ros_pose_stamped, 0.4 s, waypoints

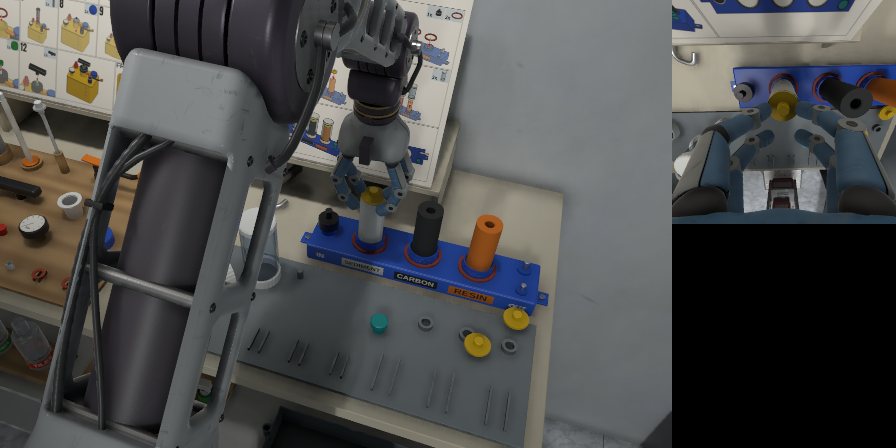R 912 -20 151, 2 -1 -100, 1 -100 1, 25, tips 18 -21 146, 18 21 146, -18 20 146, -18 -20 146. Camera 287 -162 748, 66 21 -72, 32 -95 2
pose: {position: {x: 0.9116, y: -0.0204, z: 0.1515}, orientation: {x: 1.000, y: 0.005, z: 0.008, w: 0.007}}
gripper: {position: 0.0254}
thumb: {thumb_x: 0.0180, thumb_y: -0.0206, thumb_z: 0.1465}
index: {index_x: 0.0184, index_y: 0.0207, index_z: 0.1461}
middle: {middle_x: -0.0184, middle_y: 0.0202, middle_z: 0.1462}
ring: {ring_x: -0.0184, ring_y: -0.0197, ring_z: 0.1462}

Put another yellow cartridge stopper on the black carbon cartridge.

pose: {position: {x: 0.9111, y: -0.0225, z: 0.1580}, orientation: {x: 1.000, y: 0.005, z: 0.008, w: 0.007}}
gripper: {position: 0.0258}
thumb: {thumb_x: 0.0179, thumb_y: -0.0206, thumb_z: 0.1465}
index: {index_x: 0.0184, index_y: 0.0210, index_z: 0.1461}
middle: {middle_x: -0.0184, middle_y: 0.0208, middle_z: 0.1462}
ring: {ring_x: -0.0184, ring_y: -0.0202, ring_z: 0.1462}
